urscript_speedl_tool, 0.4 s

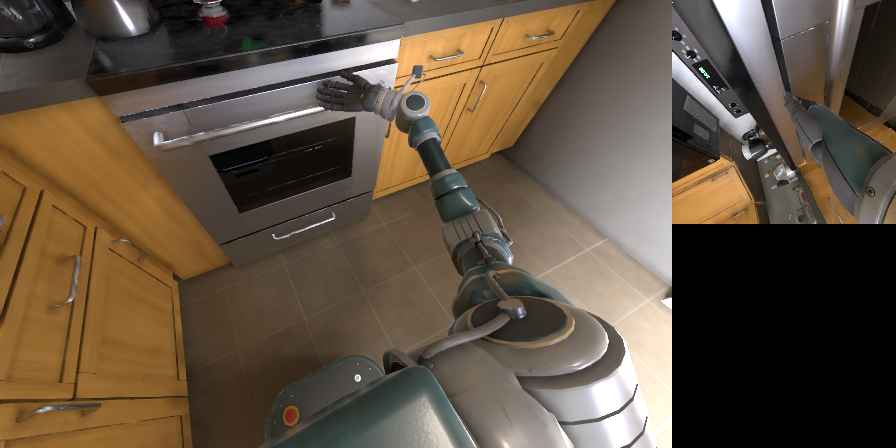R -12 263 639, -79 -61 8, -42 63 65, 29, tips 56 104 74, 25 142 99, 4 153 102, -17 145 98, -40 123 85. Base. Head -25 55. Camera 1152, 0 82 57, 100 0 0

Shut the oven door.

speedl(in_tool([-0.063, -0.100, -0.052, 0.00, 0.00, 0.00]), a=5)
rq_move(179)
set_thumb([0.000, 0.000, 0.000])
set_index([0.002, -0.006, 0.006])
set_middle([0.000, 0.000, 0.000])
set_ring([0.000, 0.000, 0.000])
set_little([0.001, -0.003, 0.000])
set_base([0.000, 0.000, 0.002])
set_head([0.00, 0.00])
